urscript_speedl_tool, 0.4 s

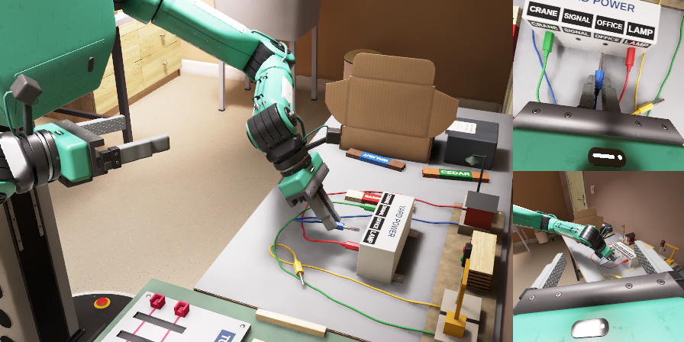R -166 328 697, 77 7 64, 64 -10 -76, 110. L 137 591 868, 54 81 -22, -40 2 -92, 12. Camera 645, 0 49 87, 100 1 0

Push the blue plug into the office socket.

speedl(in_tool([0.000, 0.000, 0.000, 0.00, 0.00, 0.00]), a=5) # right
rq_move(0) # right
speedl(in_tool([0.002, 0.003, 0.008, 0.00, 0.00, 0.00]), a=5) # left
rq_move(255) # left
